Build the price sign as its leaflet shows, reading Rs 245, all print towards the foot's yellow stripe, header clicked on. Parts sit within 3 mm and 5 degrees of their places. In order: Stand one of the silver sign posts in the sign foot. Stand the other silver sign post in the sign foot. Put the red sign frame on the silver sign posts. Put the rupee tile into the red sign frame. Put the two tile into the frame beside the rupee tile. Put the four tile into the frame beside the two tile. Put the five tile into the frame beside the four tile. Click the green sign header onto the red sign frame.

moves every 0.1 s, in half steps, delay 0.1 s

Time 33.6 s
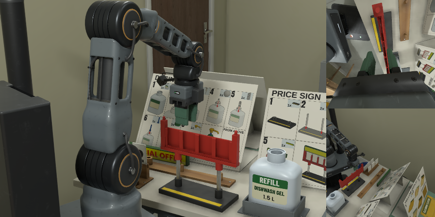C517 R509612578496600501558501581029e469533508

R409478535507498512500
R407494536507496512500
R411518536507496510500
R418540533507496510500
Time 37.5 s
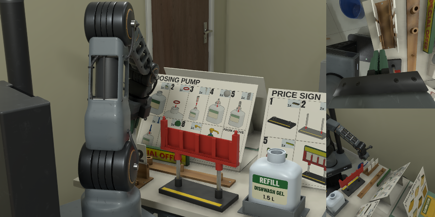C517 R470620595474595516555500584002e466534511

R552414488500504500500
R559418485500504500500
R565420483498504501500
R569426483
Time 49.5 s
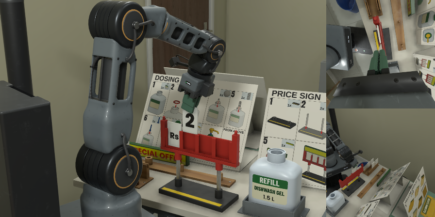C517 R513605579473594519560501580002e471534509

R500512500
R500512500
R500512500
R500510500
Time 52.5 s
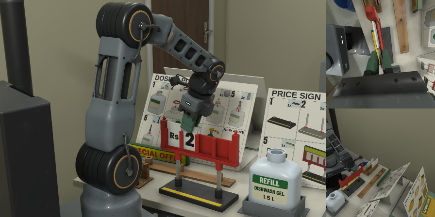C517 R513619579473594519560501580017e475535512

hold
hold
R501476502
R497452503
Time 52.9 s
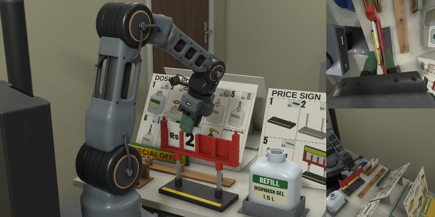C517 R513618579473594519560501580022e475535512

R481436512
R464436527500498500500
R444456542
R426482552501498502500
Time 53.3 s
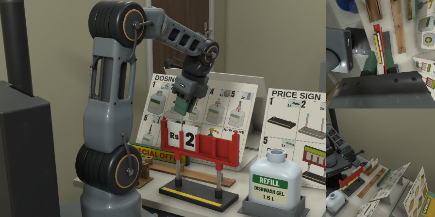C517 R505605585473595519559501581022e470534509

R420506557501496502500
R419520559
R421528558501496502500
R422532556
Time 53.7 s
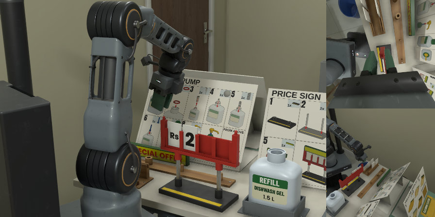C517 R488608597472594518557501582022e470534514

R423538553501498502500
R424542555503496501500
R425546554
R426548552501498502500
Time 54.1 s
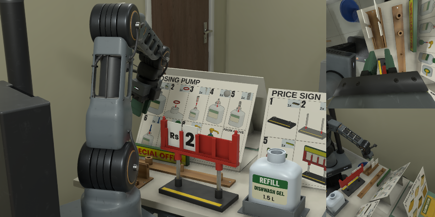C517 R471617609472594518555501584022e469537523

R428550551501496502500
R430554550
R434556548502498499500
R442556543
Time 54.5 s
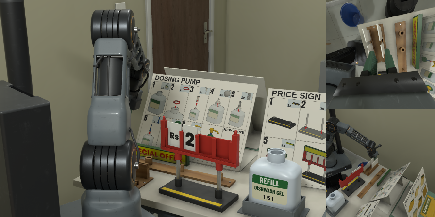C517 R458626619471594517553501585022e467540533

R460548528
R477536517501500502500
R491520508
R497508503
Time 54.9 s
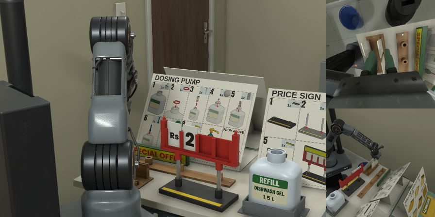C517 R450636624471594517553501585022e464545542

hold
hold
hold
R494518502
R489534505
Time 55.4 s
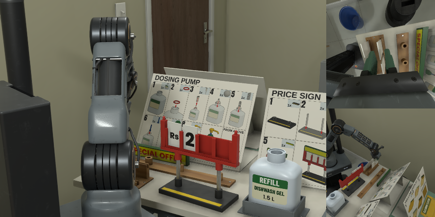C517 R450636624471594517553501585022e464545542

R489536505500498500500
R493526503502498499478
R496514502
R498506501
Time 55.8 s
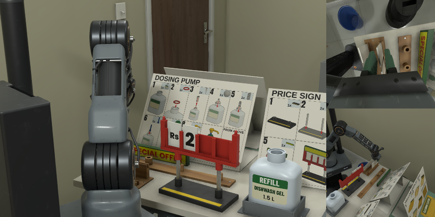C517 R448643625471594518552500585022e463548546

hold
R500500500
hold
hold
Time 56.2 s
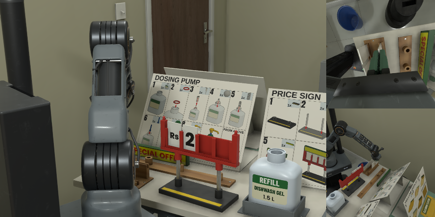C517 R447643625471594518552500585003e463548546

hold
hold
R500480500
R501454502
R501426502
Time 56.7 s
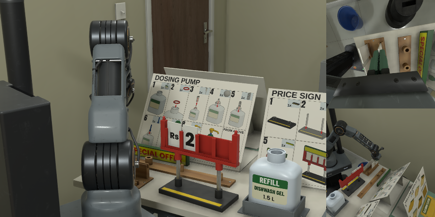C517 R447639626471594518552500585002e463547544

R502410499
R508404494500502500500
R519404488
R536412473498502501500
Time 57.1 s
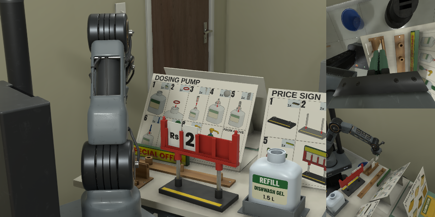C517 R449619624471594519553499585002e463541535

R555424461498502501500
R568434451500502500500
R575442446500502500500
R578448444
